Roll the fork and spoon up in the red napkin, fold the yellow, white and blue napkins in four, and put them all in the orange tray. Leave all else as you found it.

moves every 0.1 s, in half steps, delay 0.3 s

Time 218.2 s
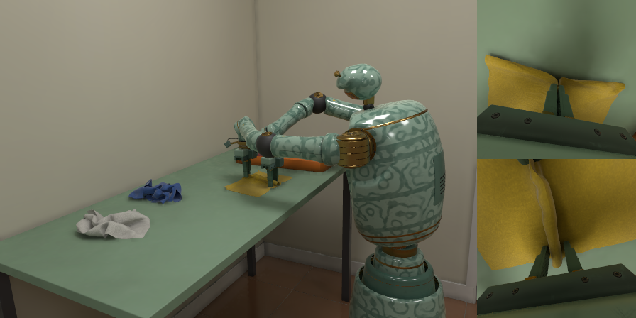C514 R532634673499600500559501581029e586556715 L506630694500600500560500580003e525580624

hold
R502506501501500498493
hold
hold
hold
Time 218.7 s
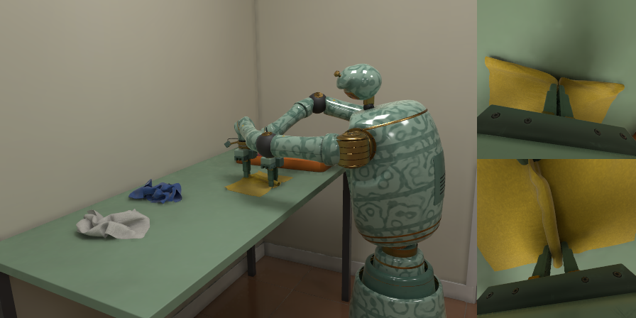C514 R532634673500600500559501581015e586556715 L506630694500600500560500580003e525580624

R502506501500500500493
hold
hold
hold
R502506501501500498494
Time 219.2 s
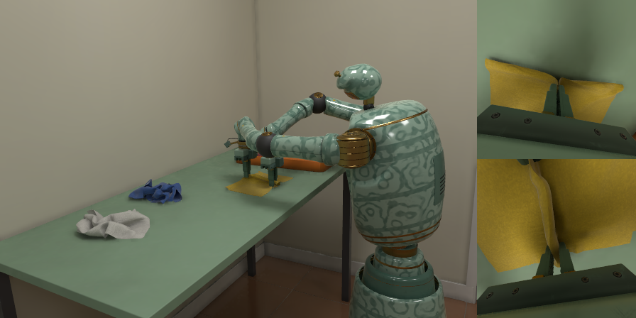C514 R532634673499600499559501581012e586556715 L506630694500600500560500580003e525580624

hold
R503506499500500500495
R503506499500500500495
R502506501500500500495
hold
